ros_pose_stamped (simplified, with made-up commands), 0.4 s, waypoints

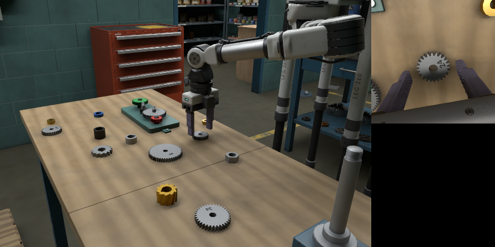R 643 -37 32, -1 1 -100, -99 -13 1, 68. Base. Camera 1177 698 416, -51 -78 -38, -84 55 0
pose: {position: {x: 0.6431, y: -0.0373, z: 0.0316}, orientation: {x: -0.752, y: 0.659, z: 0.005, w: 0.001}}
gripper: {position: 0.0676}
base: {forward: 0.0000, left: 0.0000, turn_left: 0.000}

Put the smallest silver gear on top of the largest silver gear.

pose: {position: {x: 0.6431, y: -0.0372, z: 0.0153}, orientation: {x: -0.747, y: 0.665, z: 0.005, w: 0.002}}
